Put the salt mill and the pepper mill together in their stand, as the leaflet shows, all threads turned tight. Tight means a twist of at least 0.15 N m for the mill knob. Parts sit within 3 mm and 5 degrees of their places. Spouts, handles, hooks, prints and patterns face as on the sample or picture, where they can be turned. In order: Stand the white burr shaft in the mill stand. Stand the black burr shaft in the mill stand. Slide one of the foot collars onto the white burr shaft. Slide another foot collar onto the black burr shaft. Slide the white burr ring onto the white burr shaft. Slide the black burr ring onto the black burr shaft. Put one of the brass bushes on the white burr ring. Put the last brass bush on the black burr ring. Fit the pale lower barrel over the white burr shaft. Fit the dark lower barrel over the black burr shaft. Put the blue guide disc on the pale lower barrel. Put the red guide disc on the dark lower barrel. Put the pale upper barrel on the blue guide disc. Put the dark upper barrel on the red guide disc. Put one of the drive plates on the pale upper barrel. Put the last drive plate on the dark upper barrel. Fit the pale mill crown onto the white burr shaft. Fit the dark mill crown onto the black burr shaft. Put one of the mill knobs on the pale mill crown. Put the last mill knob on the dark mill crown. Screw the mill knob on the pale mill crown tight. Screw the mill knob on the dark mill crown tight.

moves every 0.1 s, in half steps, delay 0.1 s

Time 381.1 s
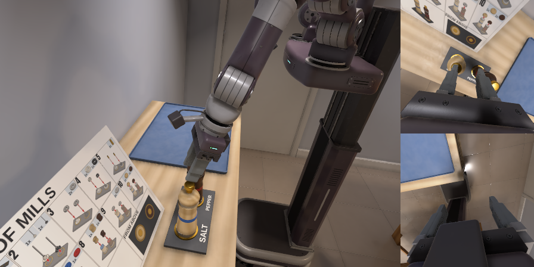C531 R570593554499600500515500599094e577467553 L504598366473596503481491598040e553492396

L507504483503472473500
L506504484501472474500
L506504484498474477500
L505502487498480480500
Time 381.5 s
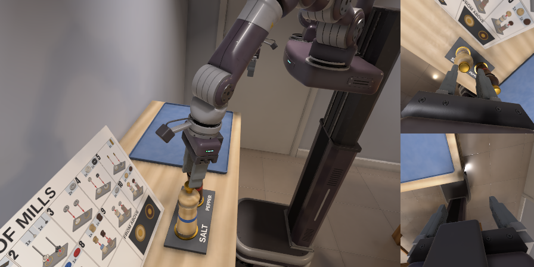C531 R570593554499600500515500599094e577467553 L505599361492600502460496592040e549499396

L505500494499488488500
hold
hold
hold
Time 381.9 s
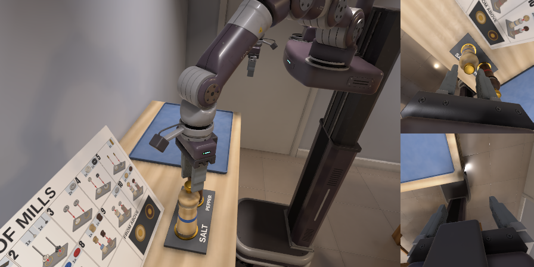C531 R570593554499600500515500599094e577467553 L505600360500600501453499588040e548502396

L498504504500502500496
L492512506
L493516505
L500516503
